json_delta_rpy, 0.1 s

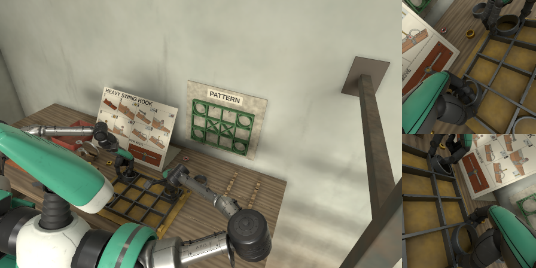R 502 -162 42, 9 -6 -99, 81 58 4, 59, tips 14 9 124, 24 82 125, 6 83 125, -10 43 55, -22 42 51. L 515 60 47, -32 6 -94, -73 62 29, 8, tips 15 -35 125, 24 -58 126, 6 -58 126, -10 -40 66, -21 -39 60. Base. Camera -197 -429 851, 80 18 -57, 26 -96 6

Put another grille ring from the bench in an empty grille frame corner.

{"right": {"position": {"x": 3.8, "y": -2.8, "z": 12.1}, "rotation": {"roll": -0.1, "pitch": 0.2, "yaw": 1.0}, "grip": 0.65, "thumb": {"thumb_x": -0.1, "thumb_y": -1.4, "thumb_z": 0.0}, "middle": {"middle_x": 0.0, "middle_y": 1.4, "middle_z": 0.1}}, "left": {"grip": 0.00, "thumb": {"thumb_x": 0.0, "thumb_y": -1.4, "thumb_z": 0.0}, "index": {"index_x": 0.0, "index_y": 1.8, "index_z": 0.1}, "middle": {"middle_x": 0.0, "middle_y": 1.7, "middle_z": 0.0}}}
